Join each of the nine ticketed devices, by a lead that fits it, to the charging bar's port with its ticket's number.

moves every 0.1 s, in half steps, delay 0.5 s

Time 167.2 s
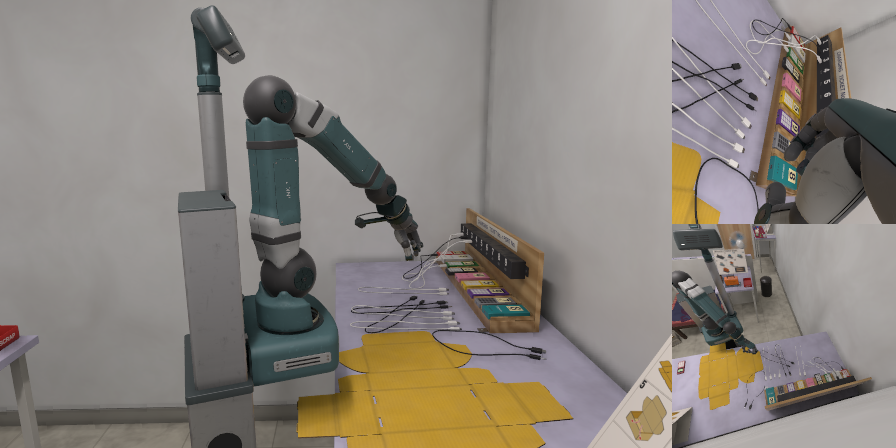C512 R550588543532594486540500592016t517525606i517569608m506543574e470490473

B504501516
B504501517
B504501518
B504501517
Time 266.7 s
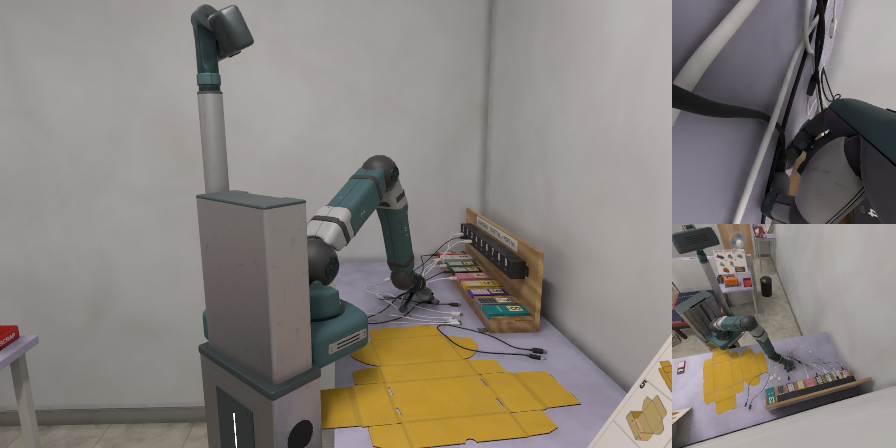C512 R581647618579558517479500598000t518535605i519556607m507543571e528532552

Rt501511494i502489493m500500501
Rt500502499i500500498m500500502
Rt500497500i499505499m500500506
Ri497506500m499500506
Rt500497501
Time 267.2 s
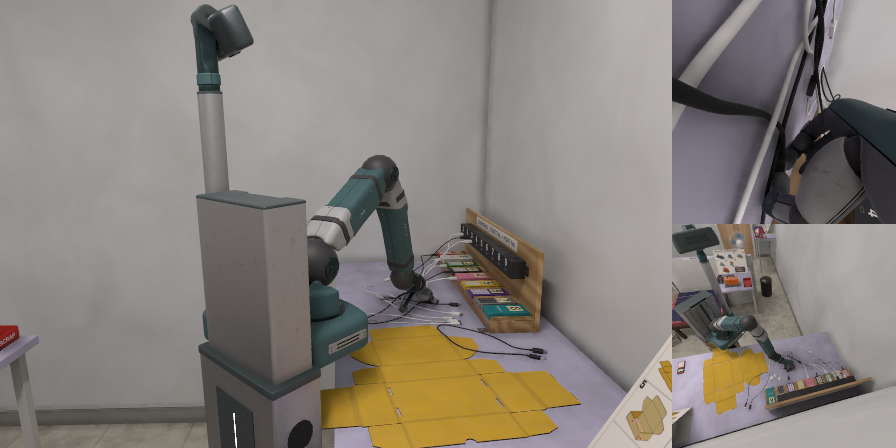C512 R581647618579558517479500598000t518536606i519556608m507543567e528532552

R500502500499500502500i499503501m500500502
R498502499499502506500t500498501
R494502499498504511500t500498501i499502500
R490502497497504512500
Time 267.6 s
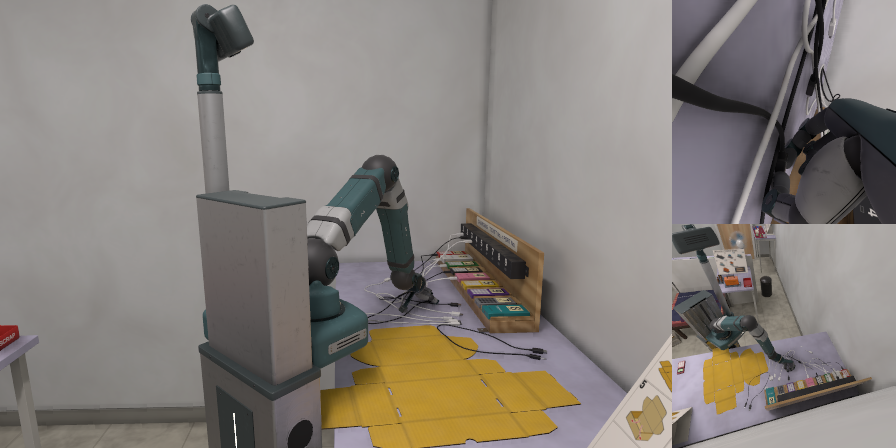C512 R581647618579559517479500598000t518535606i519558607m507543569e528532552

R490502497497504512500t501498501
R492502498498504511500t501502499i500497499
R494502499498502508500t501506498i501494498m500500498
Rt502510496i502491496m500500497
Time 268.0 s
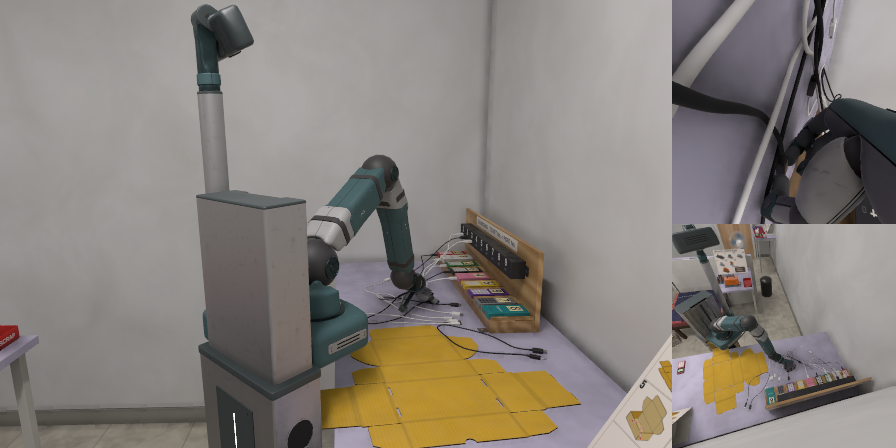C512 R581647618578560516480500598004t517533606i518562608m506543574e528532552

Ri502492496m500500497
Rt501503499i500497499m500500497
Rt501500500i500499500m500500497
Rt500503499i500496499m500500497
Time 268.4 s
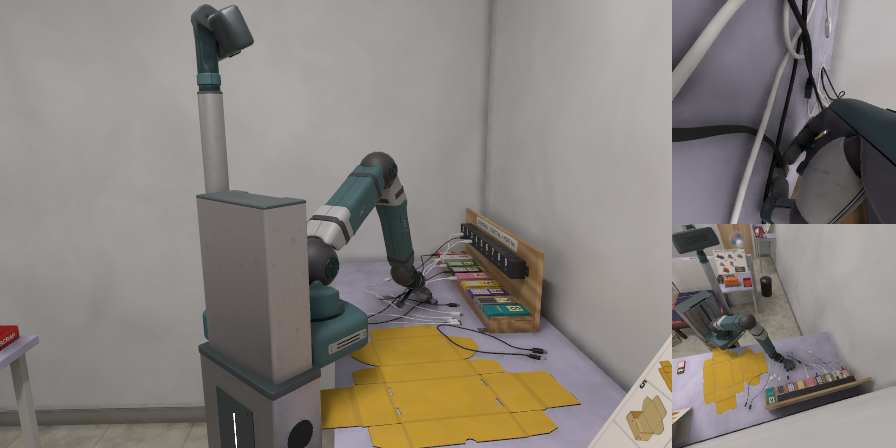C512 R579647617573567513483500598006t517532606i518563608m507543574e527530551

Rt501510495i502490495m500500497
Rt502517491i503484491m500500497
Rt503517490
Ri503483490m500501498
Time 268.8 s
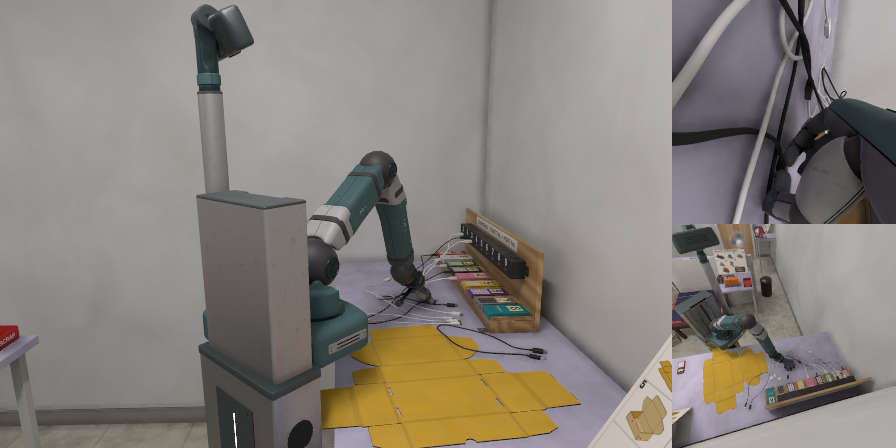C512 R578647617572568512483500599000t518537605i519559606m507543570e527529551

Rt502517489m500501498
hold
Rt502518489m500501498
hold
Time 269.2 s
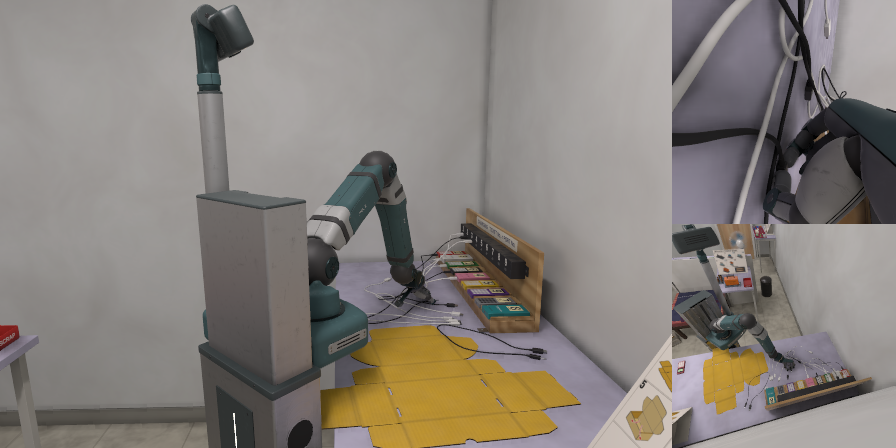C512 R578647617572568512483500599000t518537605i519558607m507543566e526529551

R504498500
R512484507500502500500
R522468517t502517489
R531456527500502500500t502514492i502486492
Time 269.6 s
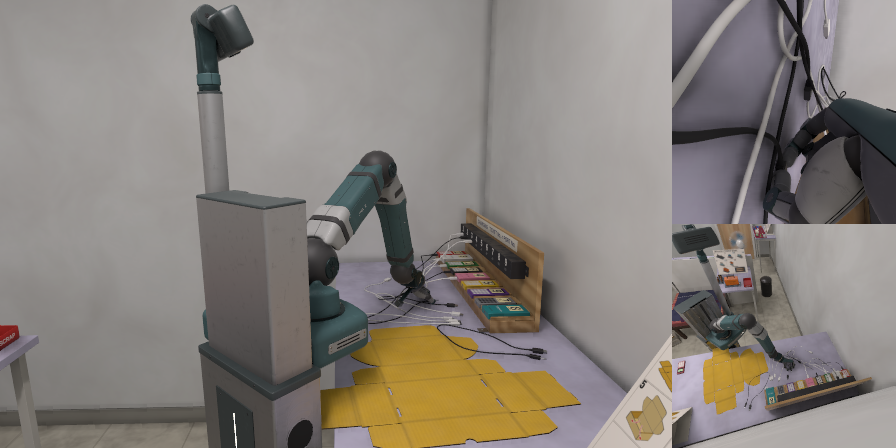C512 R578647617572568513483500599000t518537605i519558607m507544564e526529551

R536448530502504501500t501509495i501490494m500501499
R534442524502506504500t501508496i501491495
R529442519504506505500
R521450512505506503500
